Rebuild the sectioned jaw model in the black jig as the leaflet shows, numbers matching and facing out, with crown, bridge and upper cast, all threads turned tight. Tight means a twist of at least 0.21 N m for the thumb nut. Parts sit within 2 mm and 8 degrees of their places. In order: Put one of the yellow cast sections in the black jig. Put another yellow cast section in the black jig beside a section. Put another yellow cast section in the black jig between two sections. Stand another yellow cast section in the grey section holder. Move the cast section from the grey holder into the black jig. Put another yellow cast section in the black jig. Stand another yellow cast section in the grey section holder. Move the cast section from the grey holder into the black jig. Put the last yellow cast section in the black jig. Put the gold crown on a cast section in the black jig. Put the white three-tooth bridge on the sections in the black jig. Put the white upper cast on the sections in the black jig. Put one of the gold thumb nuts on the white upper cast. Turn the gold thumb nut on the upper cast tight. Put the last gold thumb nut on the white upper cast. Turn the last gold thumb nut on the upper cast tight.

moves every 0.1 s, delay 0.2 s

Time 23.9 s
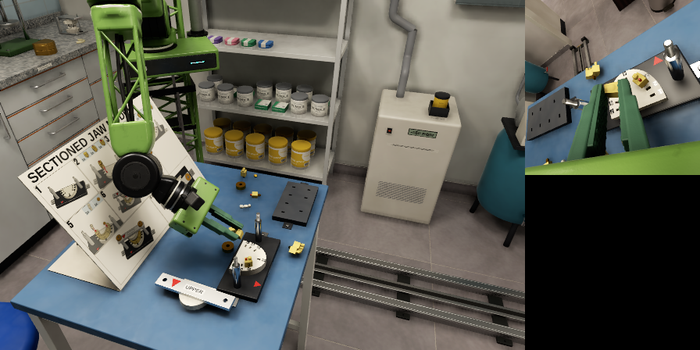C534 R489640395582556488465533412014e425509467

R501505494487487502500
R500506495487487502500
R500507495489489501500
R501509495491491501500
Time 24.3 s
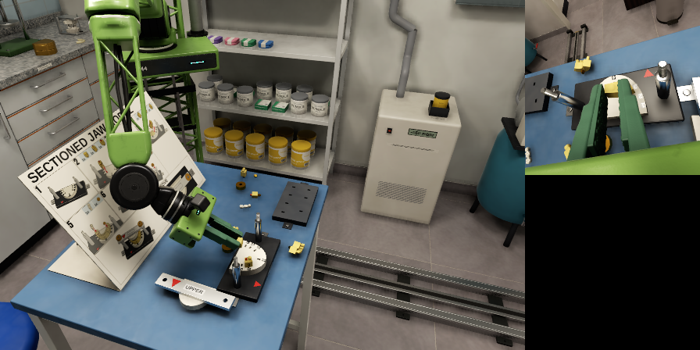C534 R490642392582557493483513402014e424514464

R501514495495495501500
R500516497
R500510499
hold
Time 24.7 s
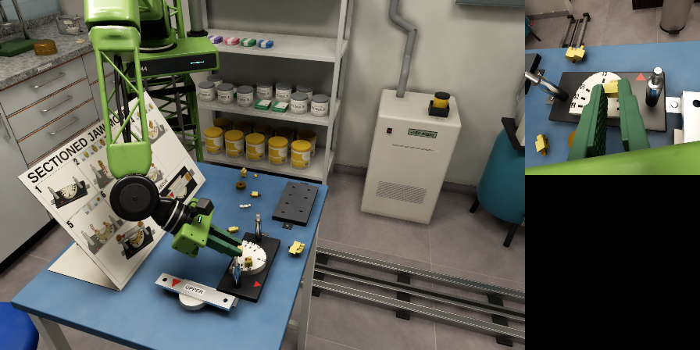C534 R490646390582557497496500400014e424520462

R500500500
hold
hold
hold
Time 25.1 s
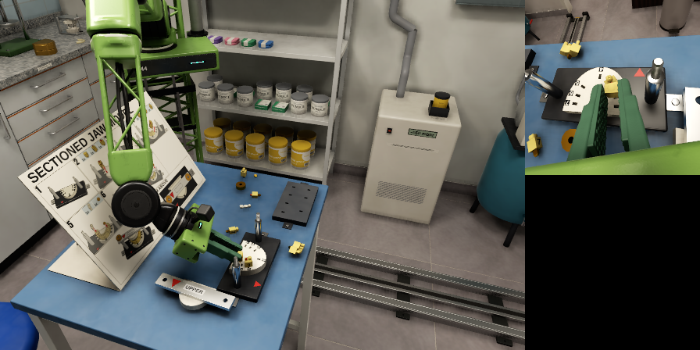C534 R490649389582557497496500400014e424522462

R500501501500499500500
R501502501500498499500
R501503501
R501504500
R501504500
